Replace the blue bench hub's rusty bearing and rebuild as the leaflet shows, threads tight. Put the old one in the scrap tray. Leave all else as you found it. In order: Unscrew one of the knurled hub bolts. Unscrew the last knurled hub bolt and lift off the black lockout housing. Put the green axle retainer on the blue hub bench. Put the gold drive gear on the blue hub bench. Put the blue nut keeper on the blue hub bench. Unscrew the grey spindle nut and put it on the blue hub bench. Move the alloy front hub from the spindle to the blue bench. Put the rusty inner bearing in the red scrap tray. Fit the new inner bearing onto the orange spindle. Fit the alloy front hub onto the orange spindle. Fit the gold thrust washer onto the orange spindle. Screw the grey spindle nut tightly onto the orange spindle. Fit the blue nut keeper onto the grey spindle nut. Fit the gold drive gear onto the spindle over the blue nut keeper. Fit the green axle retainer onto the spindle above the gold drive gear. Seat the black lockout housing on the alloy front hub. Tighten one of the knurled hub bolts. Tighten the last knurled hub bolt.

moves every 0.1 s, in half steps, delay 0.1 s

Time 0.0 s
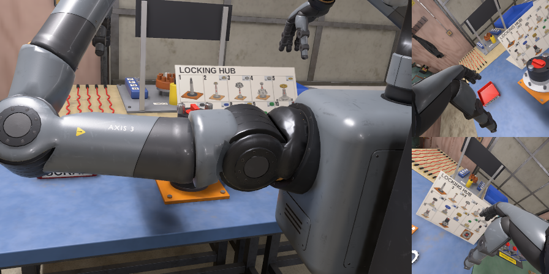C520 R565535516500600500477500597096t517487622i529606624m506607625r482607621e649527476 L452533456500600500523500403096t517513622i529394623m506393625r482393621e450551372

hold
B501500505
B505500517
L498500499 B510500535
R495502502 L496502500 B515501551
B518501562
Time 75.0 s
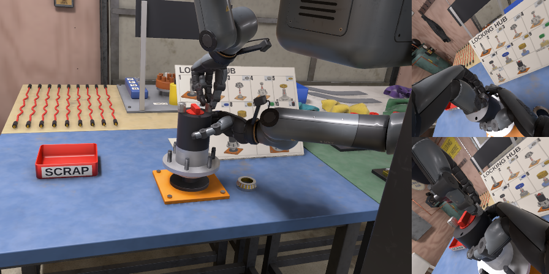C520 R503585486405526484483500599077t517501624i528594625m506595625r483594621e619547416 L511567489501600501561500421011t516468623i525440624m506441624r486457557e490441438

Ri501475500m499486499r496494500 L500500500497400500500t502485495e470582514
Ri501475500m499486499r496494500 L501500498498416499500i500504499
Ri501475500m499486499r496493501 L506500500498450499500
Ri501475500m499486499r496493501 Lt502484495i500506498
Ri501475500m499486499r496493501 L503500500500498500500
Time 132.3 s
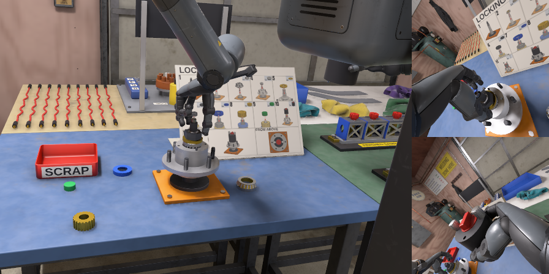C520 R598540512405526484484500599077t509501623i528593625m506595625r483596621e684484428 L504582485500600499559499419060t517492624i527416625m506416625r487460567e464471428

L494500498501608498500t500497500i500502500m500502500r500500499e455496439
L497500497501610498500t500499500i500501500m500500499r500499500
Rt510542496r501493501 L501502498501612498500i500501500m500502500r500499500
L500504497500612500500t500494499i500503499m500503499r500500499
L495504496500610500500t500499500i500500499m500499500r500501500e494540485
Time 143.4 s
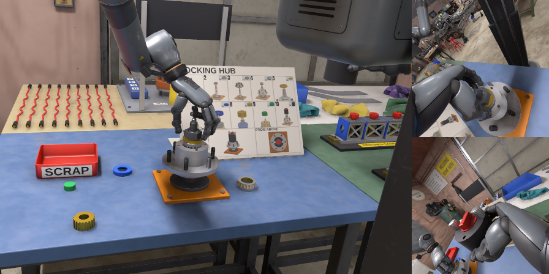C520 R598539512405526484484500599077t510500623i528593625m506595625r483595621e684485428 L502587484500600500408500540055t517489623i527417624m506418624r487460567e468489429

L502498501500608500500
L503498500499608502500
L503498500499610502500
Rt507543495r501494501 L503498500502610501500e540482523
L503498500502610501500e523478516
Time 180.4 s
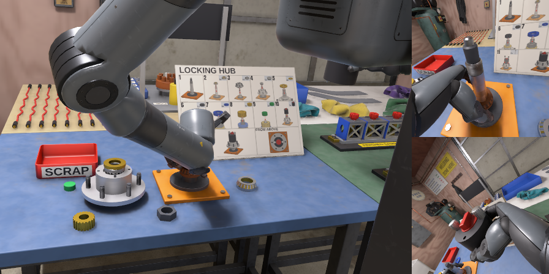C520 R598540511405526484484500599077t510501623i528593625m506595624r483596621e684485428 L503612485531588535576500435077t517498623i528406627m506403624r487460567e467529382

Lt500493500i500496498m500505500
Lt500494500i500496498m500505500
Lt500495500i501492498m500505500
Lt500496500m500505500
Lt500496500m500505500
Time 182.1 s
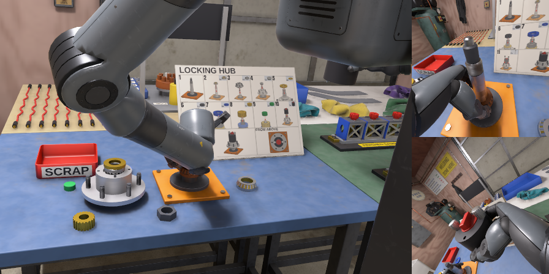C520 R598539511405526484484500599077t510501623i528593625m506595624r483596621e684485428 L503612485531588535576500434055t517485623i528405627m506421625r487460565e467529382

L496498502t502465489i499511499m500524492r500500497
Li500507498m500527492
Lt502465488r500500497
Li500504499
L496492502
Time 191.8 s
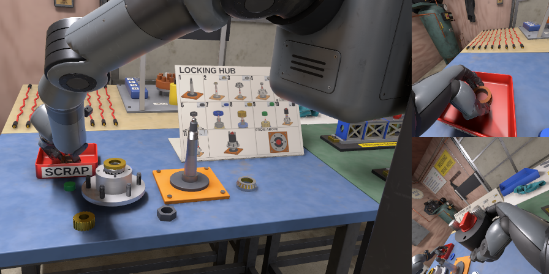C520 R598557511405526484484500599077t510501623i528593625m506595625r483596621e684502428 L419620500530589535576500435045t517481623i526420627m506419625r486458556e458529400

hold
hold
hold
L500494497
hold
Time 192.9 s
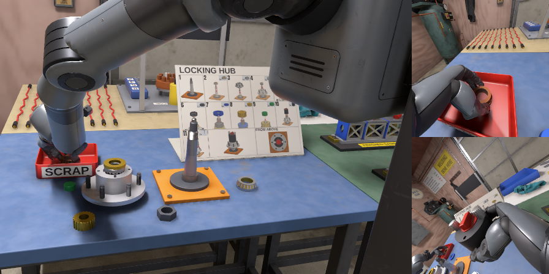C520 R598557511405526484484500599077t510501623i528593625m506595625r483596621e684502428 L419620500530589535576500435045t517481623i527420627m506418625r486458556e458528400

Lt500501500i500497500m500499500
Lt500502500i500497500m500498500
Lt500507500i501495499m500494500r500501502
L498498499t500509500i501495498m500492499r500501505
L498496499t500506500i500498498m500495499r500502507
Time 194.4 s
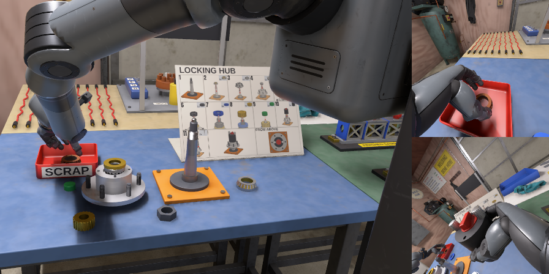C520 R598557511405526484484500599077t510501623i528593625m506595625r483596621e684502428 L420611500531588536576500435056t517490623i527417625m506417625r487460567e453523395

R500494497 L500496497
R500484497e500488497 L500488497e500490500
R501468498e500472497 L498472499e502474501
R501452498e501456498 L500456500e500460500
R500444497e501452496 L501450498e495452496
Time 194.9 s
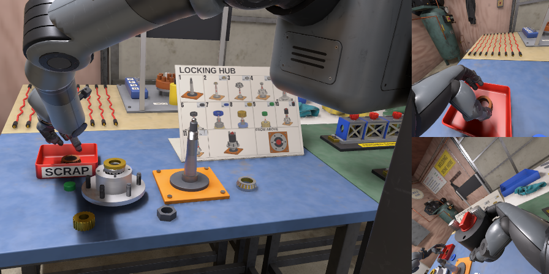C520 R598553512405526484484500599077t511501623i528593625m506595625r483595621e684499428 L419607500531588536576500435056t517490623i527417625m506417625r487460567e453520395

R500446497e500456494 L500450497e495454496
R500454497e500460497 L500456497e498458499
R501458498t507543495i498476499m499487499r501494500e500458500 L500462497e500460500
R501466498e500460503 L500470497e505466504
R500480497e499478504 Le506480505
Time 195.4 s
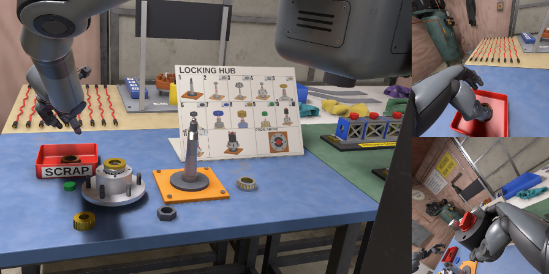C520 R598541511405526484484500599077t510501623i528593625m506595625r483595621e684488427 L419595500531588536576500435056t517490623i527417625m506417625r487460567e452508395

R500492497e499496502
L501500498
L498496499
hold
Lt500502500i500498500m500497500
L501490498t500508500i501492500m500492500
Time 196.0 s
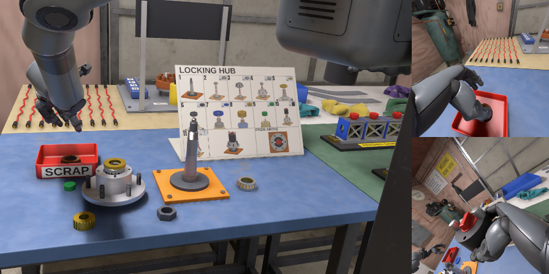C520 R598540511405526484484500599077t509501623i528593625m506595625r483596621e684485427 L420594500531588536576500435056t517490623i527417625m506417625r487460567e453506396

L508482499
L530482502
L554486504499500502500
L576486506
L593484510
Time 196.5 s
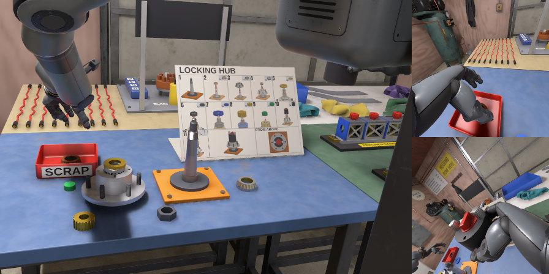C520 R598540511405526484484500599077t509501623i528593625m506595625r483596621e684485427 L426591501530589535576500435071t517497623i528409625m506409625r487460567e452507391

L602484512499500502500e507518485
L605484515e507514495
L605486512e508516499
L606486508497502500500
L604484504
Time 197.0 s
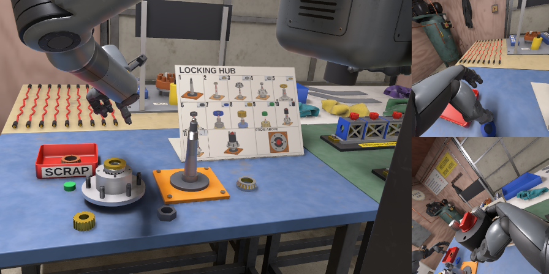C520 R598540511405526484484500599077t509501623i528593625m506595625r483596621e684485427 L453586504529589535576501435072t517498623i528409625m506409625r487460567e454512387

L607484501
Rt510543496i498477499m499486499r501493501 L605486494499500502500
L606484489e515520510
L605484484e515518510
L603484480499502502500e519520511
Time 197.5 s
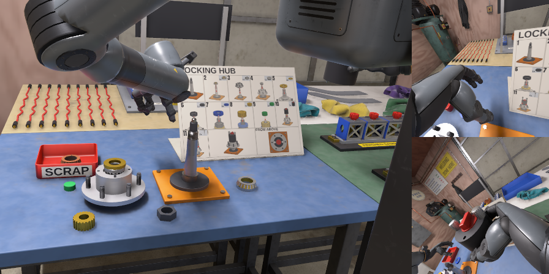C520 R598540511405526484484500599077t510501623i528593625m506595625r483595621e684485427 L482582504528590533576500435072t517498623i528409625m506409625r487460567e459518389

L603486474e522524511
L601486470497500500500e524526512
L599486466497500500500e527526512
L601486464e531528513
L600500461499502502500e537532515
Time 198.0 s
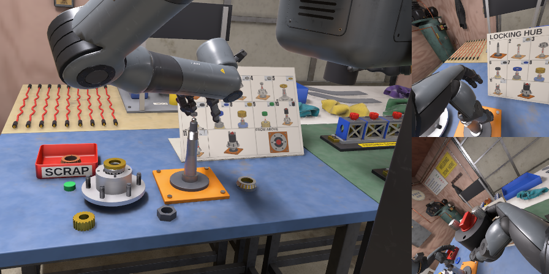C520 R598540511405526484484500599077t511501623i528593625m506595625r483595621e684485427 L511578497527591532576500435072t517498623i528409625m506409625r487460567e465525391

L596512463497500503500e544534516
Rt507543495i499477499m499487499r501494500 L582532467e545532512
L566550474e542530506
L547566482e536526501
L531578484e531522497
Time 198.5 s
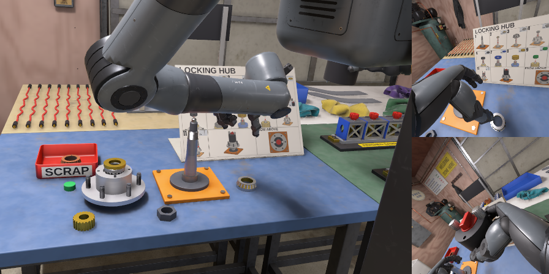C520 R598540511405526484484500599077t510501623i528593625m506595625r483595621e684485427 L535584488525592531576501435072t517498623i528409625m506409625r487460567e476534395

L516582490e527518496
L505584494e525516498
L500576497e523512501
L500566497e520510501
L500548497
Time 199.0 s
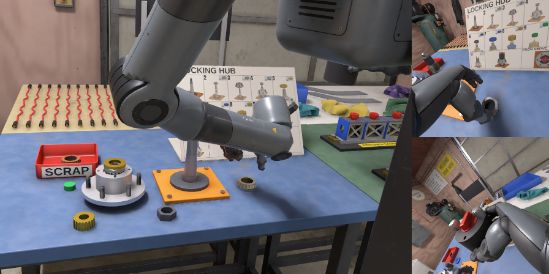C520 R598540511405526484484500599077t509501623i528593625m506595625r483596621e684485427 L539606487525592531576501435072t517498623i528409625m506409625r487460567e484539395

L500528497
L498512499
hold
hold
L500506500
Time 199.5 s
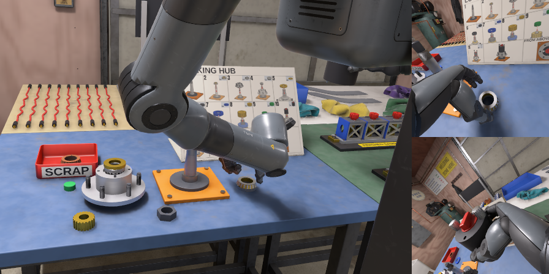C520 R598540511405526484484500599077t509501623i528593625m506595625r483596621e684485427 L539614487526592531576501435072t517498623i528409625m506409625r487460567e487540395

L503516503
L508526506
L509530508
L508524506
L505516504
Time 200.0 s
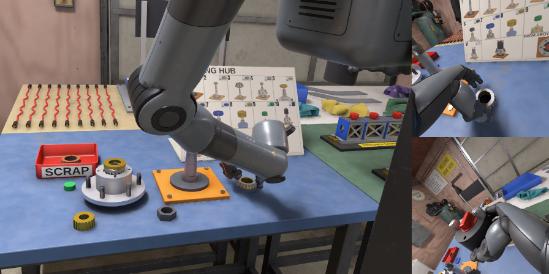C520 R598540511405526484484500599077t509501623i528593625m506595625r483596621e684485427 L540618488526592531576500435072t517498623i528409625m506409625r487460567e491541396

hold
hold
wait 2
Rt510543496 Lt500494500i500504500m500505500
hold
Lt500494500
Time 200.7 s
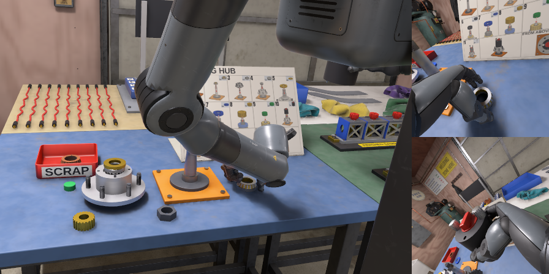C520 R598540511405526484484500599077t509501623i528593625m506595625r483596621e684485427 L542621489525592531576501435071t517497623i528410625m506409624r487460567e493542397

Lt500495500i500504500m500505500
Lt500495500i500504500m500505500
Lt500495500i500504500m500505500
Lt500496500i500504500m500505500
Lt500501500i500505500m500505500
Lm500505500
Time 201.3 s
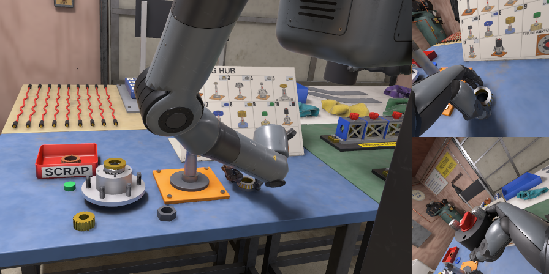C520 R598540511405526484484500599077t511501623i528593625m506595625r483595621e684485427 L541621489525592531576501435054t517487623i527417625m506416624r487460567e493542397

Rt507543496i499476500r501493501 Li500505500m500505500
Li500505500m500505500
Li499505500m500505500
Li499506500m500505500
Li500501500m500505500
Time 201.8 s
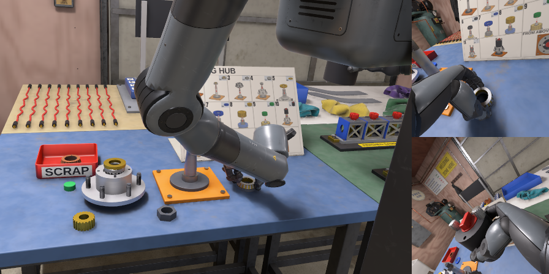C520 R598540511405526484484500599077t509501623i528593625m506595625r483596621e684485427 L541621489525592531576501435050t517489623i526424625m506421624r487460567e493542397

hold
Lt500498500i500502499m500499500
Lt500490500i499506499m500503500r500500499
Lt501482498i499510498m500507498r500500497
Lt501476497i499512498m500510498
Lt501478497r500500497
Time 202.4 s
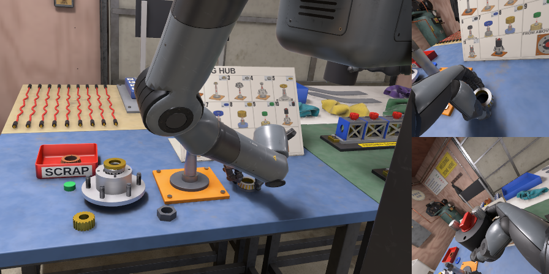C520 R598540511405526484484500599077t509501623i528593625m506595625r483596621e684485427 L541621489525592531576501435047t517488624i526427625m506424624r487460566e493542397

Lt501478497i499513498m500511498r500500497
Lt502478497r500500497
Lm500511497r500500497
Lr500500497
hold
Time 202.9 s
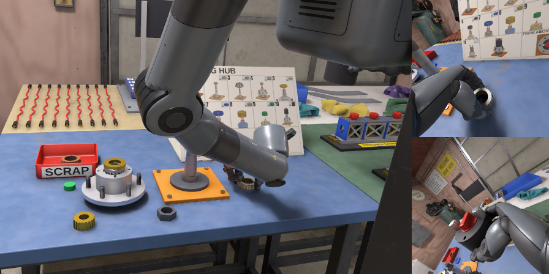C520 R598540511405526484484500599077t509501623i528593625m506595625r483596621e684485427 L542621489526592531576501435045t516488624i526427625m506425624r487460560e493542397

Rt510543495i499477499m499486499r501494501 L500498497r500499498
L500490497
L498472499e485492503
L500452500r500499499e476490504
L500438500e474490499
L498430499e474490497
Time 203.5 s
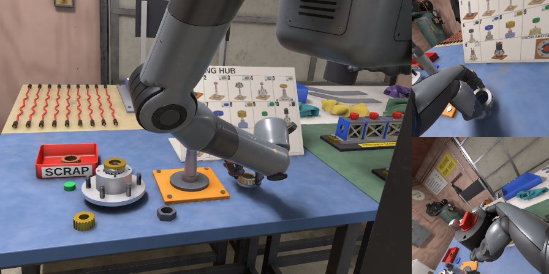C520 R598540511405526484484500599077t511501623i528593625m506595625r483596621e684485427 L542615489526592531576500435045t516488624i526428625m506425624r487459558e490540397

L501428498t503477496r500499499e477488496
R500496497 L500430497e480488499
Rt507542495i498476499m499486499r501495500 L497428497e479488500
L491430498
L483432496
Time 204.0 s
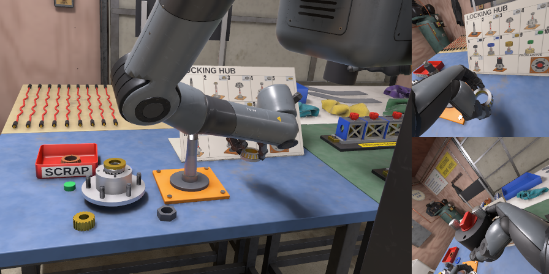C520 R598540511405526484484500599077t510501623i528593625m506595625r483596621e684485427 L541596489526592531576500435045t516488624i526428625m506425624r486457557e483537396

L473434495
L458436494e459476489
L442438491e449470483
L425444489e445466472
L412456489e444462461
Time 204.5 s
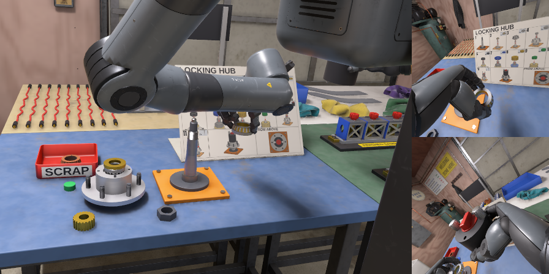C520 R598540511405526484484500599076t509501623i528593625m506595625r483596621e684485427 L532579488526592531576500435045t516488624i526428625m506425624r486457557e474532393

L410464489e447458458
L411468488e451456456
L421474488e460460461
L438486490
L458498494
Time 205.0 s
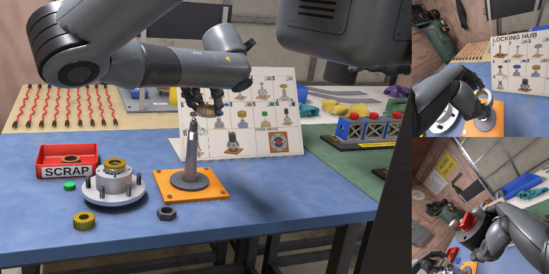C520 R597540511405526484484500599076t509501623i528593625m506595625r483596621e684485427 L508569485526592530576500435045t516488624i526428625m506425624r486457557e460521382

L480508496
L494512498
L500506497
Rt510542496i498476500r501493501
hold
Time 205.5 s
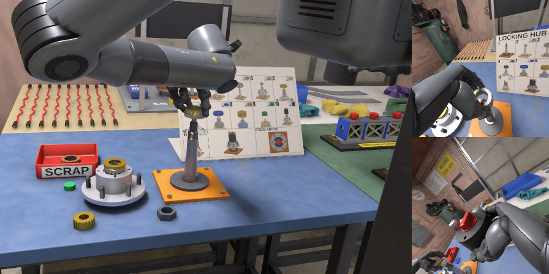C520 R598540511405526484484500599076t509501623i528593625m506595625r483596621e684485427 L503571485526592530576500435045t516488624i526428625m506425624r486457557e458519379

hold
hold
L500506500
L500518500t505469494i499516496m500514496
L500534500t505467493i499517496m500515496
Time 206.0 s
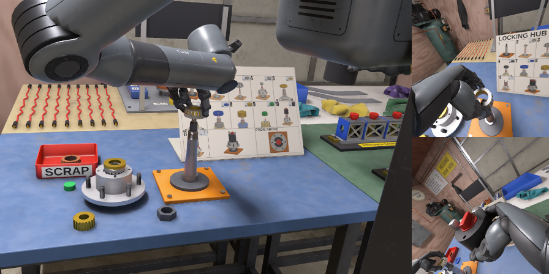C520 R598540511405526484484500599077t511501623i528593625m506595625r483595621e684485427 L502572485526592531576500435045t516488624i526428625m506425624r486457557e458520379

L498550499i499517495e510512501
L498560496e512514502
L497564497
Rt507542495i498476499r501495500 L497566497
L500564497
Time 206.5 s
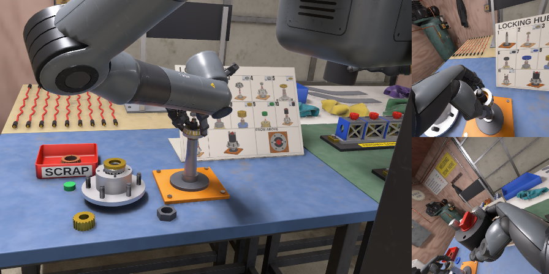C520 R598540511405526484484500599077t511501623i528593625m506595625r483595621e684485427 L502586485525592530576500435044t518488624i526428625m506425624r486457557e462524379

L500556497
L500546497e513512506
L498538496
L497532497
L497530497
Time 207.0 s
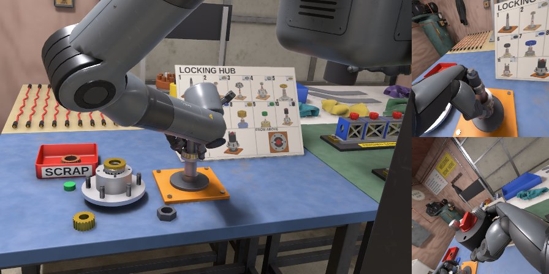C520 R598540511405526484484500599077t509501623i528593625m506595625r483596621e684485427 L502601486526592531576501435044t518488624i526428625m506426624r486457557e467529380

L498530499t502466492i499516496
L498526499
L498522499
L498520499
L497518497
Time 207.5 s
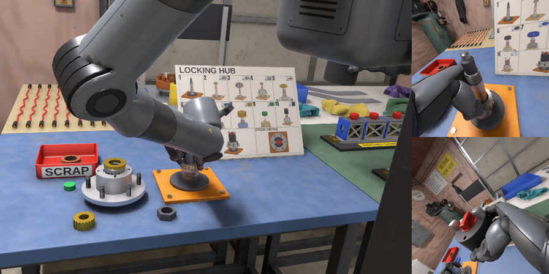C520 R598540511405526484484500599077t509501623i528593625m506595625r483596621e684485427 L502608486526592530576500435044t517488624i526428625m506426624r486457557e470532380

L497516497
L498514499
L498508499
hold
hold
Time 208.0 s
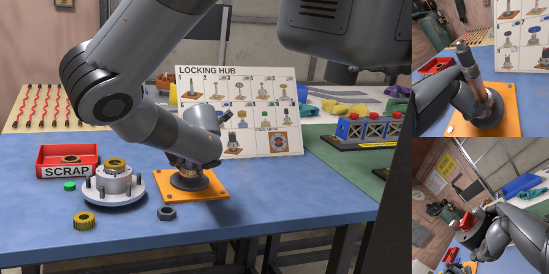C520 R598540511405526484484500599077t509501623i528593625m506595625r483596621e684485427 L502611486526592531576500435044t517488624i526428625m506425625r486457557e471533380

L497508497t503462490i499518495m500516494
L497512497t504459488i498520494m500518493e499500507
hold
Lt504458488
hold
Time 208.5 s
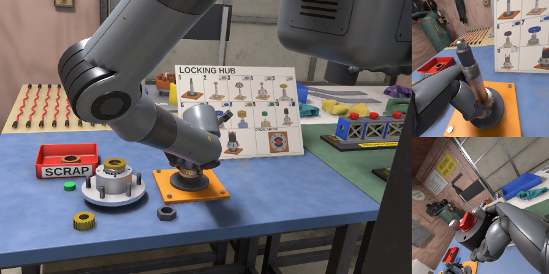C520 R598540511405526484484500599077t509501623i528593625m506595625r483596621e684485427 L502612486526591531576500435044t517488624i526428625m506426624r486457557e471533381

Lt503458488
L498512499t502468493i499515496m500514496
L498508499t501489499i500505499m500505499
L497502497t500501500i500499500m500499500
L498502499t500501500i500499500m500499500
Rt510542496m499486500r501494501 L498500499t500501500i500498500m500498500
L500496497t500501500i500497500m500497500
L500488497t500503500i501493500m500494500r500501502
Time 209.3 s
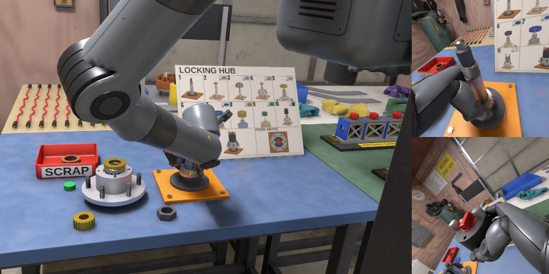C520 R598540511405526484484500599077t510501623i528593625m506595625r483596621e684485427 L502612486526592530576500435050t518491624i526426625m506424624r486457557e471533381

L500468497t499506499i501488500m500489500r500501505
L501450498t499510499i502484500m500485500r500502506
L500444500t499513500i502483500m500483500r500502506e476478498
L500442500t500514499i502482499m500482500r500501505
L500440497t500512499i501485499m500485500r500500504
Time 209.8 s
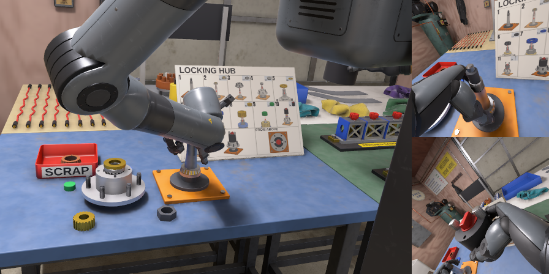C520 R598540511405526484484500599077t511501623i528593625m506595625r483595621e684485427 L502602486526592531576500435076t517501623i528409625m506408624r487459562e467530380

L500440497
L501440498
L501442498i500499500e480476502
Rt507542495i498476499m499486499 L501442498
L498442499
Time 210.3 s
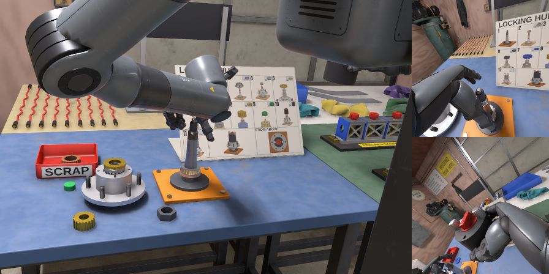C520 R598540511405526484484500599077t511501623i528593625m506595625r483595621e684485427 L502586486526592531576501435096t517513622i529394623m506393624r487459566e462524379

L498440499
L498444496500502500500
L485460490500506500500e476470491
L466482482499512502500
L444512471499522502500
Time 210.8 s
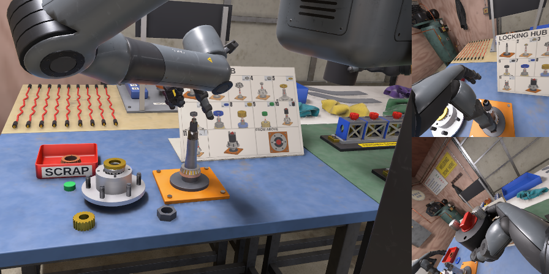C520 R598540511405526484484500599077t509501623i528593625m506595625r483596621e684485427 L501572485526592530575501434096t517513622i529394623m506393624r487459566e457518378

L426536461499528502500
L414548456497530503500e475444445
L411550454499532504500e480446455
L411550454497532503500e484450466
L414550454497532503500e488458480
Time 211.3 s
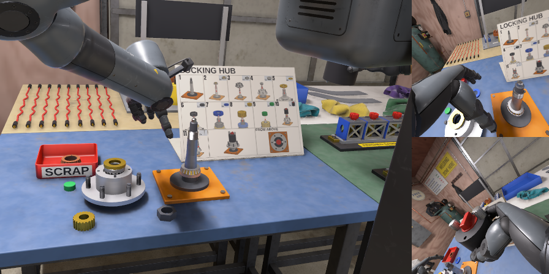C520 R597540511405526484484500599077t509501623i528593625m506595625r483596621e684485427 L481581475530593521555501417096t517513622i529394623m506393624r487459566e450505365

L415548458497532503500
L421548460499530502500
L441540471499522502500
Rt510542495i498476499m499486499r501495500 L464536480499514502500
L484530491
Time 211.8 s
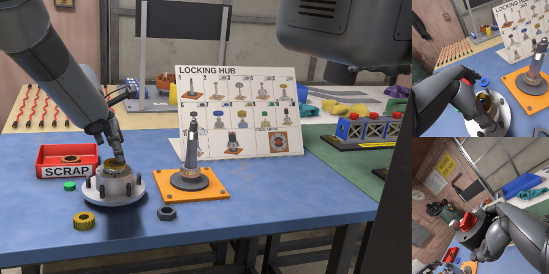C520 R597540511405526484484500599077t509501623i528593625m506595625r483596621e684485427 L459595464532594510529500404096t517513622i529394623m506393624r487459566e448496364

L495524496
L501514496
hold
L498498499
hold
hold
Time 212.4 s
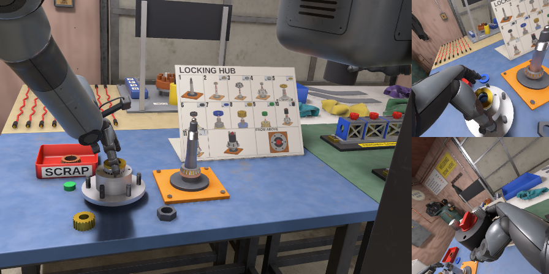C520 R598540511405526484484500599077t510501623i528593625m506595625r483596621e684485427 L458599463532594509528500404096t517513622i529394623m506393624r487459566e448499365

hold
hold
Rt508542495i498476499m499486499r501494500
hold
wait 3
L500508497
